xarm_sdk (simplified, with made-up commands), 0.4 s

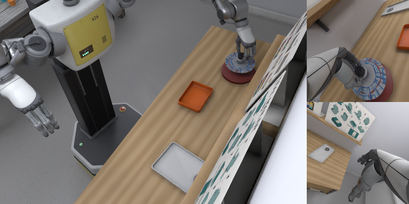R 443 -409 496, 0 0 -100, 100 0 0, 104, tips 9 -10 133, 25 112 135, 7 113 135, -11 113 131. L 576 545 124, -1 1 -100, -93 38 1, 39, tips 14 -23 134, 25 -78 136, 6 -78 135, -11 -79 132. Base. Camera 1070 -522 1187, -46 41 -78, 73 68 -7
right.set_servo_cartesian([443.4, -409.1, 495.8, -179.9, 0.0, 90.0])
right.set_gripper_position(850)
right.move_thumb(8.8, -10.0, 133.1)
right.move_index(24.9, 112.2, 134.9)
right.move_middle(6.5, 112.7, 135.3)
right.move_ring(-11.4, 113.1, 131.3)
left.set_servo_cartesian([575.5, 545.5, 123.7, 179.3, 0.5, -112.2])
left.set_gripper_position(319)
left.move_thumb(14.1, -22.9, 133.6)
left.move_index(25.1, -78.1, 135.6)
left.move_middle(6.1, -78.0, 135.1)
left.move_ring(-11.0, -78.6, 131.5)
base.move(0.0, 0.0, 0.0)

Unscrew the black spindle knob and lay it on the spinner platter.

right.set_servo_cartesian([443.2, -408.8, 495.9, -179.8, -0.1, 90.0])
left.set_servo_cartesian([576.7, 544.2, 124.8, 179.8, 0.3, -150.6])
left.set_gripper_position(318)
left.move_thumb(14.4, -23.1, 133.6)
left.move_middle(6.2, -77.9, 135.2)
left.move_ring(-11.0, -78.7, 131.5)
